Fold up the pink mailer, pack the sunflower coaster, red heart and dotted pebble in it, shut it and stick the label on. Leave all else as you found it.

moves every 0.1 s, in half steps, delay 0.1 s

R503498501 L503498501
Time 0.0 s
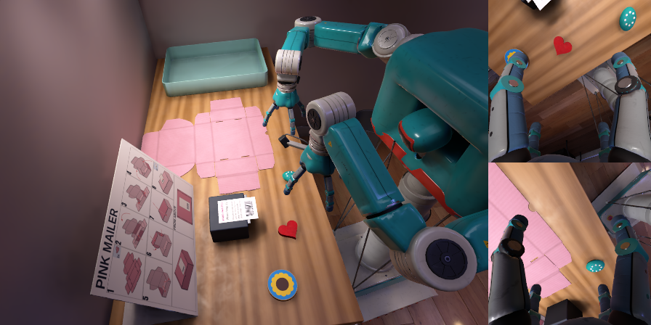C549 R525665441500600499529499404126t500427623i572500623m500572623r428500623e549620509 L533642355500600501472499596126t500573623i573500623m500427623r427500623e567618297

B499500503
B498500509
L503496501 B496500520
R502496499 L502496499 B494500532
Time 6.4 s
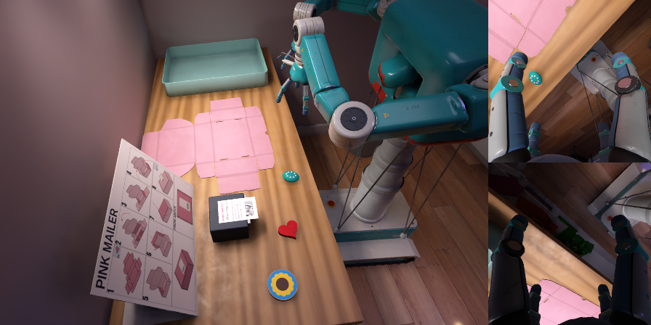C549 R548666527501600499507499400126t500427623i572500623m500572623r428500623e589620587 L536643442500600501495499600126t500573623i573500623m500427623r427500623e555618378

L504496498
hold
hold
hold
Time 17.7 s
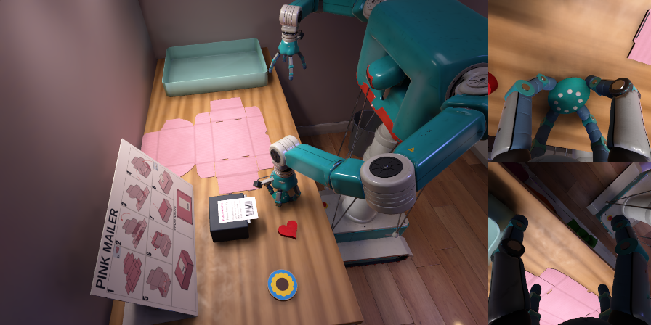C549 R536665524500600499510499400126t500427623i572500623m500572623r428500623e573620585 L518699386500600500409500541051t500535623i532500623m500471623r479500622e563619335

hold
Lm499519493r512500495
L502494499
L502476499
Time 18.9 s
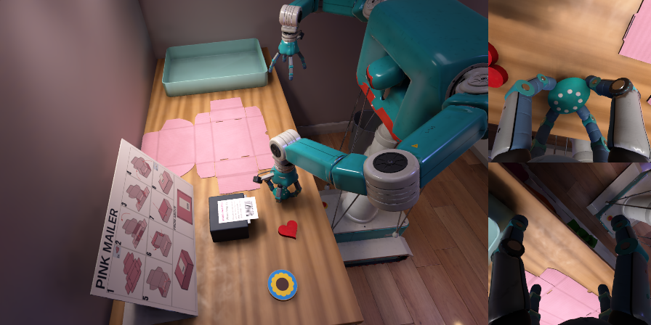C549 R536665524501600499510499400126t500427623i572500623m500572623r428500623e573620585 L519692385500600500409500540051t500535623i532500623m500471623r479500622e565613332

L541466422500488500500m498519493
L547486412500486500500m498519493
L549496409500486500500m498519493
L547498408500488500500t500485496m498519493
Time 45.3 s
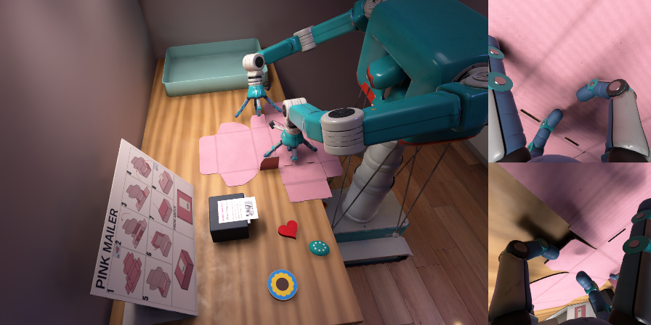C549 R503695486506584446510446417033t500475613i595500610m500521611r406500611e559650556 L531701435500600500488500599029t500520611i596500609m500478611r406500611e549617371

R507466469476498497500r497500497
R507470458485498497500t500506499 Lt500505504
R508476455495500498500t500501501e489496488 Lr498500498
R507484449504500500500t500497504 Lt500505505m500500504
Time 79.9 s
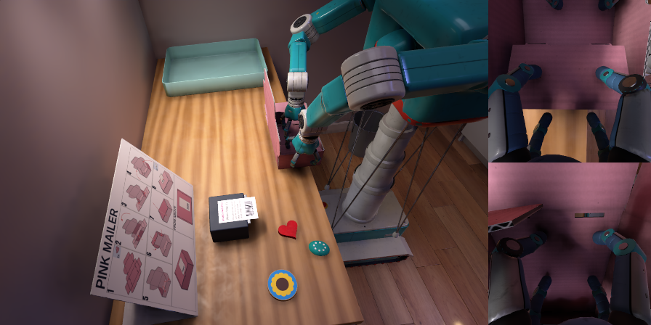C549 R539698460502599489577491437080t500453623i547500623m500547623r453500623e552631536 L538686420496596529564480574081t500550623i552500623m500456623r457500623e551578362

L505502506t500496500i494500500m500505500r505500500
Ri498500502 L505502506t500496500m500505500r505500500
L504504507t500495500i495500500m500505500r505500500
L502504508495498498500t500495500i494500500m500505500r505500500
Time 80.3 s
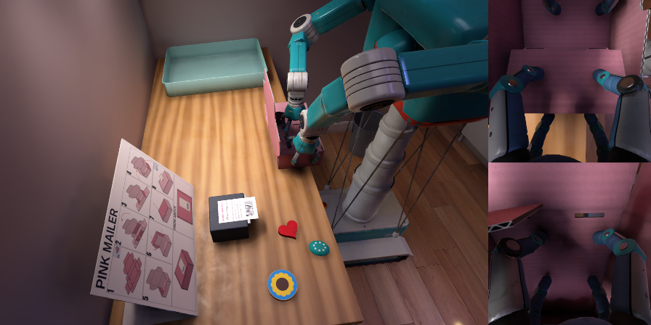C549 R539698460502599489577491437080t500453623i547500623m500547623r453500623e552631536 L538686422496595531564479573071t500546623i549500623m500461623r462500623e551578362

L502506508487498498500t500495500m500505500r505500500
L500518509476500497500t500495500i495500500m500505500r505500500
L499530507466500495500t500495500i495500500m500505500r505500500
L499534507463498494500t500500501i495500500m500505500r500500501
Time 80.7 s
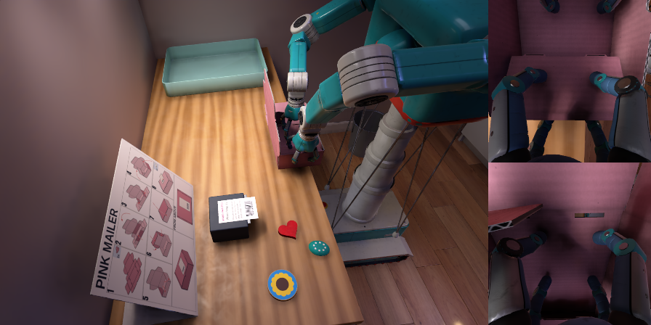C549 R539698460502599489577491437080t500453623i547500623m500547623r453500623e552631536 L538689423498598519564487575061t500541623i545500623m500467623r467500623e549580371

L500530504467498497500i495500500m500499500r499500500
L501518502478500498500t500499500i499500500m500501499r502500499
L502508499t500484496i481500496m500520493r522500492
L503502496t500470490i463500486m500537481r538500480
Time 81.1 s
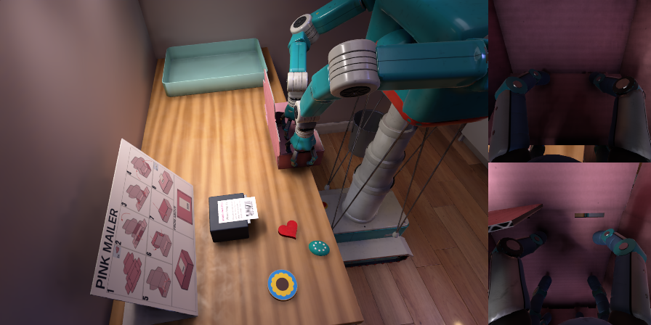C549 R539698460502599489577491437080t500453623i547500623m500547623r453500623e552631536 L538694423500600500564500577059t500541623i542500623m500468623r468500623e548583380

L502500495t500465483i453500475m500544469r544500469
L501496502t500477488i465500480m500536474r536500473
Lt500484491i469500482m500532475r533500475
L501494511t500494498i481500490m500523482r524500482
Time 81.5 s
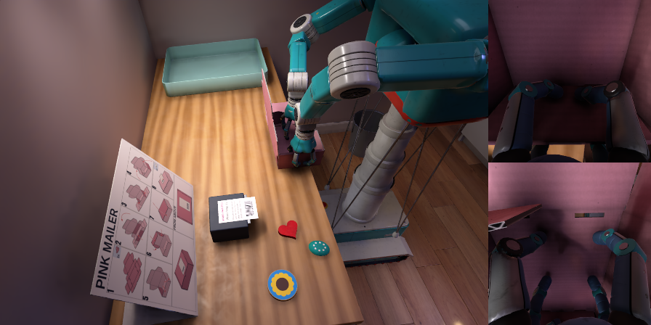C549 R539698461502599489577492436080t500453623i548500623m500547623r453500623e552631536 L538695420500600499564501577012t500514614i516500615m500488616r488500616e548583379

Ri497500501 L501494506
Li480500488
Ri496500501 L500494504t500493496i479500487
Li479500486
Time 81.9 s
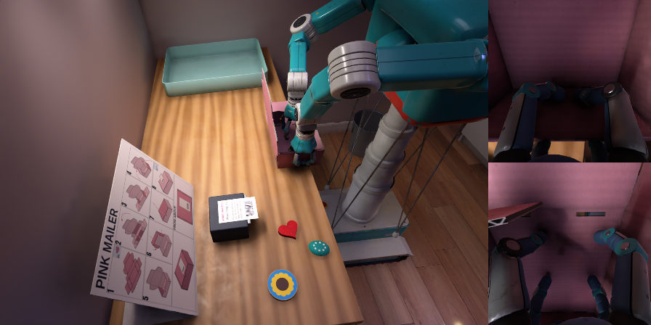C549 R539698461501599489577492437080t500453623i548500623m500547623r453500623e552631536 L538695420500600499564501577012t500515616i516500617m500489616r489500616e549583379

Rt500500501
Ri495500502 L500496504
hold
Ri494500502 Lm500522483r522500482
L496494505t500497499i486500492m500514491r514500490
Ri494500503 L493494504t500507504i500500501m500496502r497500501
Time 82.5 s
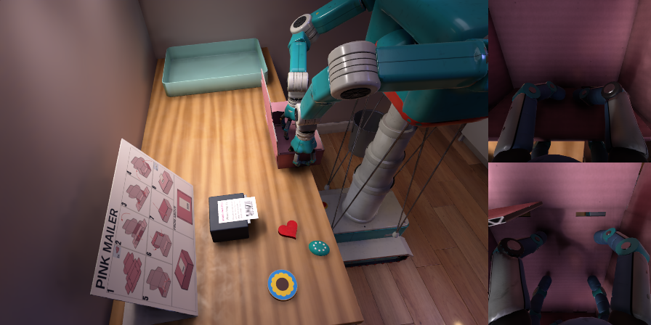C549 R539698461501599489577492437080t500453624i548500622m500547623r453500623e552631536 L538695420500600499564500577012t500515616i516500617m500490616r489500616e548583379

L491492505t500514507i512500505m500483506r483500506
Ri494500503 L490492503t500515507i514500506m500479507r480500507
Rt500501500i494500502 L491496500i514500505m500480506r480500506
L493494499500500500500t500503501i506500502m500492502r491500502
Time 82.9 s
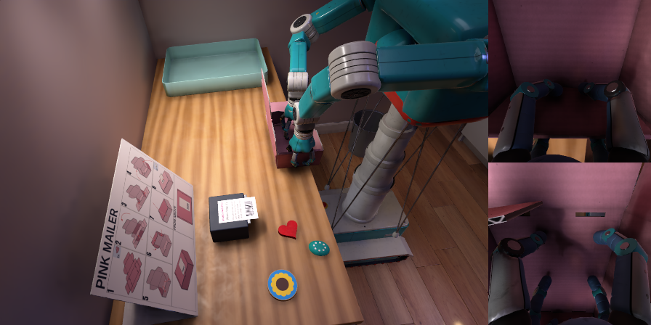C549 R539698461501599489577492437080t500453624i548500623m500547623r453500623e552631536 L537694421500600500564500577041t500528623i527500622m500474622r475500622e549583378

Ri493500502 L496470500r498500500
L498444501m500501500
Rt500501499 L500432500m500501500
L499434503r501500500e507446492
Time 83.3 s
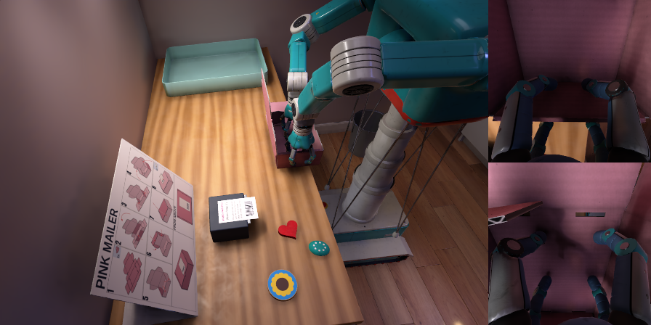C549 R539698461502599489577492437080t500453623i548500623m500547623r453500623e552631536 L536686421500600500564500577047t500530623i530500623m500469623r469500623e549575376

L496452522
L495476539
Ri492500502 L498500530
Rt500502501 L497514511
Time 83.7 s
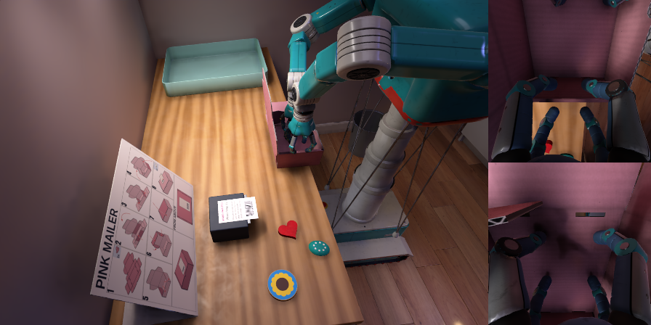C549 R539698461502599489577492437080t500453622i548500623m500547623r453500623e552631536 L535678426500600500564500577047t500530623i530500623m500470623r470500623e550571379

L500520500
L500520500
L502526499
L501530497
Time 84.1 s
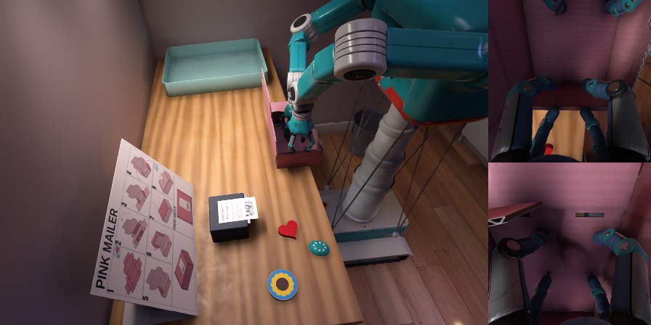C549 R539698461502599489577492437079t500454623i547500623m500547623r453500623e552631536 L535680427499600499564501577047t500530623i530500623m500470622r470500622e549573380

Rt500500501 L501530497m500501501
Rt500500501
Rt500499500 Lm500501502
Lr501500503
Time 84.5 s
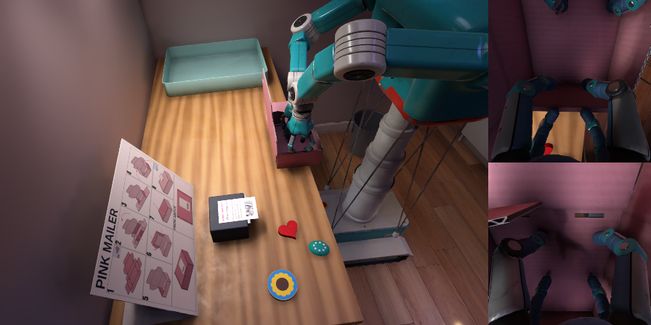C549 R539698461501599489577492437079t500454624i547500623m500547623r453500623e552631536 L535681427499600498564502577047t500530623i530500623m500470622r470500621e549574381

R502518499t500504499i492500501m500496500r504500500 L503524496t500505500i505500500m500495503r495500503
R502502499i494500501m500495500r505500500 L503506496t500507500i507500500m500492503r492500503
R501476497t500507499i490500499m500490499r510500499 L503488496m500491503r491500503
R502432495t500521495i468500492m500470492r530500492 L501486497m500490503r490500503
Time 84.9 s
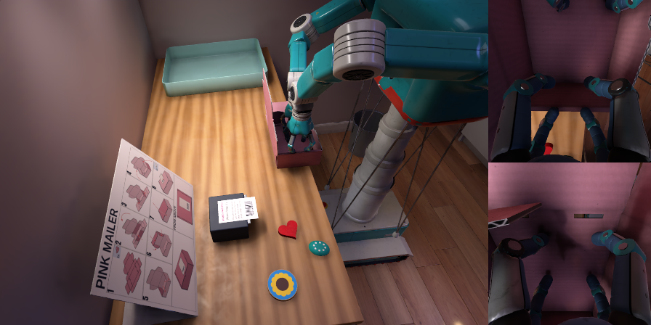C549 R539696461502599488577491437070t500458623i542500623m500542623r458500623e552631537 L535680426500600498564501577057t500536623i536500624m500466624r465500624e549573380

R504398500496502502500t500533488i456500479m500456480r544500480 L502490499m500494501r495500501
R513404511498514501500t500495501i508500501m500507501r493500501 Lm500500499r500500499
R519428524502532499500m500523506 L502500508m500502498r502500498
R532462540504552498500r471500509 L506508542
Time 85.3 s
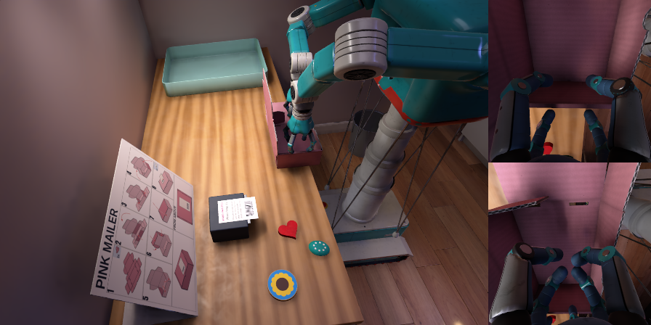C549 R541678463500599487569491428047t500467622i528500621m500528621r472500621e549624542 L535679427500600500564500577061t500537623i537500624m500462624r462500624e549572379

R541488553504568495500 L512522570500502500500m500501499
R546500562504576495500 L511558555
R547502559505576497500 L503588519e500572538
R545500556505578497500 L502580499
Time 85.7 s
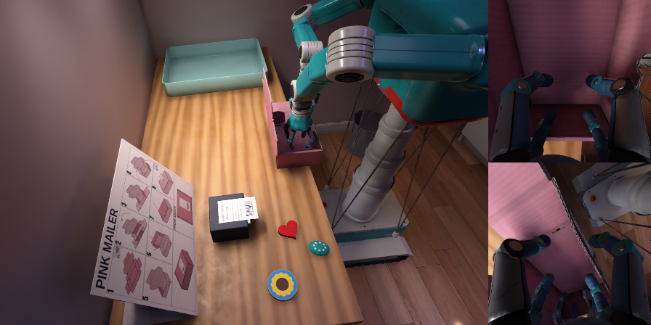C549 R550677475497600491523492403069t500459623i541500623m500541623r459500623e556628552 L537691437500600500564500576060t500537623i537500624m500463623r463500623e549583389

R546500557504578495500 L502554499
R547500559506578495500 L501536502
R547500559506578495500 L502526499
R543502556505576497500e547514543 L504522495
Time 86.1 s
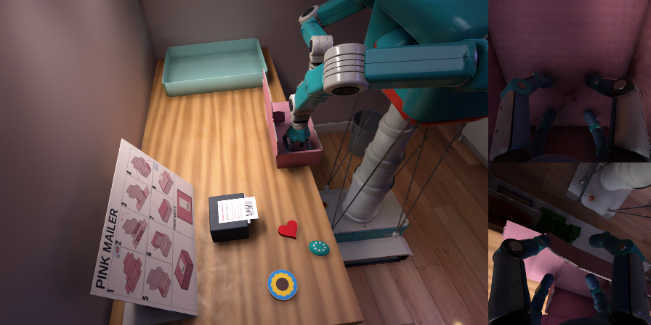C549 R561677490498600498458497409069t500459623i542500623m500541623r458500623e566633561 L536698437499600501564500576060t500537623i536500622m500463623r463500622e549590391

R538506555505570497500e537498544 Lr501500501
R524522537503544496500e527496531 Lm500500501
R507538517501516497500 Li502500501
R499548507
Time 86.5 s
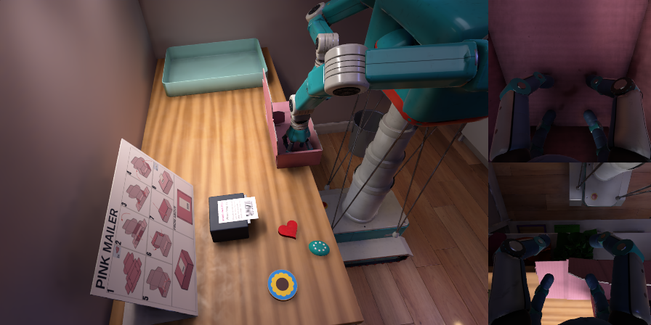C549 R565681496500600500436500423069t500459623i542500623m500541623r458500623e573633568 L536698437499600501564500576060t500537623i536500622m500463623r463500622e549590391

R493546504 Li503500501
R474528498500500500500
R452508491 Li503500502
R445500481 Lt500501501
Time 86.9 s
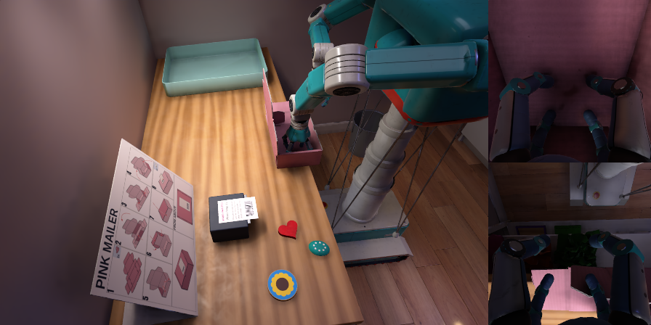C549 R561688496500600500436500423069t500459623i542500623m500541623r458500623e573634567 L536698437499600500564500576060t500537623i536500622m500463623r463500623e549590391

R448500471 Li504500502r502500502
R461498460 Lm500500501
R472498451m500503500
R487498446 Lt500501501m500500501
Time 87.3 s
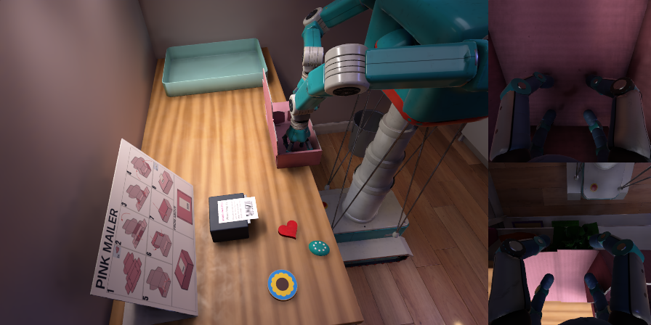C549 R552688488499600500436500423067t500459623i542500623m500539623r458500623e567636559 L536698437500600500564500576060t500537623i536500623m500463623r463500623e549590391

R499498442 Li505500502
R509500443m500504500
R513500448 Lm500500501
R518498466 Li506500502
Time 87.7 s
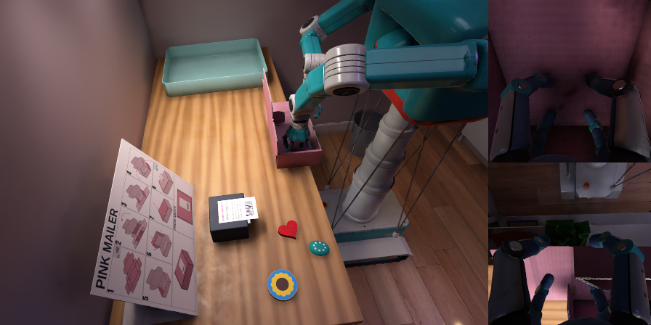C549 R554688475499600500436500424070t500459623i542500623m500543623r458500623e564640548 L536698437500600500564500576060t500536623i535500623m500463623r463500623e549590391

R516492487
R503456514m500501500e485476515
R492422536497504499500m500500501e472444542 Li507500502
R485444549486526494500m500499501e503456571
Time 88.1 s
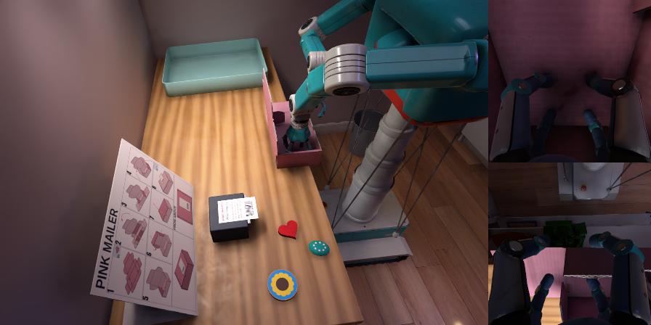C549 R555680478499600499435499424072t500459623i542500623m500544623r458500623e560635550 L536698437500600500564500576060t500536623i535500623m500463623r463500623e549590391

R486486550471550488500m500498500
R486508550463562485500
R486510550463566485500e599516581 Li508500502
R487510548464564487500m500499500e604516570
